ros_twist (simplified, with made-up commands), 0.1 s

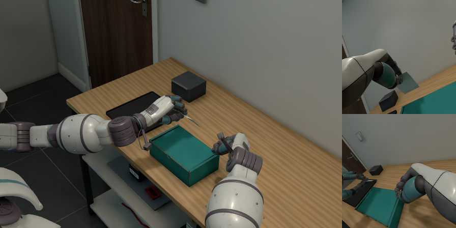R 845 -154 155, -8 76 -64, 100 10 0, 0, tips 20 50 152, 30 64 155, 6 63 154. L 858 53 178, 82 1 -58, -58 0 -82, 0, tips 22 -51 152, 29 -67 154, 6 -68 154. Base. Camera -7 -922 1153, 51 61 -60, 77 -64 0

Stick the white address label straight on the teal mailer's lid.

right_twist: {linear: {x: 0.000, y: 0.000, z: 0.000}, angular: {x: 0.00, y: 0.00, z: 0.00}}
right_gripper: {position: 0.000}
right_thumb: {thumb_x: 0.000, thumb_y: 0.000, thumb_z: 0.000}
right_index: {index_x: 0.000, index_y: 0.000, index_z: 0.000}
right_middle: {middle_x: 0.000, middle_y: 0.000, middle_z: 0.000}
left_twist: {linear: {x: -0.117, y: -0.149, z: -0.031}, angular: {x: 0.02, y: -0.16, z: -0.03}}
left_gripper: {position: 0.000}
left_thumb: {thumb_x: 0.000, thumb_y: 0.000, thumb_z: 0.000}
left_index: {index_x: 0.000, index_y: 0.000, index_z: 0.000}
left_middle: {middle_x: 0.000, middle_y: 0.000, middle_z: 0.000}
cmd_vel: {linear: {x: 0.000, y: 0.000}, angular: {z: 0.00}}
